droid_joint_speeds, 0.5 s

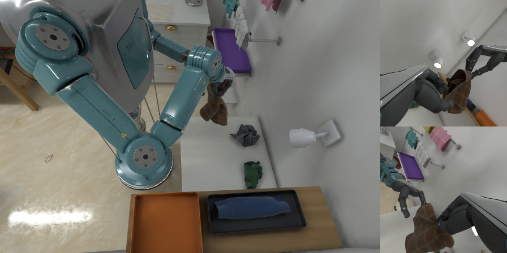R joints 49 27 -52 118 45 -85 24, 416 -43 535, 0 0 -100, 73 68 0, 0, tips 15 38 125, 18 51 126, 4 48 125. L joints -5 13 -19 95 107 -34 -13, 385 15 445, -1 -100 -5, -100 1 -7, 24, tips 15 -28 125, 21 -66 125, 4 -67 125. Torso joints 579. Base. Camera 357 -536 1079, -2 51 -86, 98 17 8

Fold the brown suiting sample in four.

[0.00, 0.00, 0.00, 0.00, 0.00, 0.00, 0.00, 1.00, 0.000, 0.000, 0.000, 0.000, 0.000, 0.000, 0.000, 0.000, 0.000, 0.05, -0.01, -0.15, -0.04, 0.04, 0.13, -0.05, 0.75, 0.000, 0.006, 0.002, 0.000, -0.001, 0.000, 0.000, 0.000, 0.000, 0.001, 0.000, 0.000, 0.000]
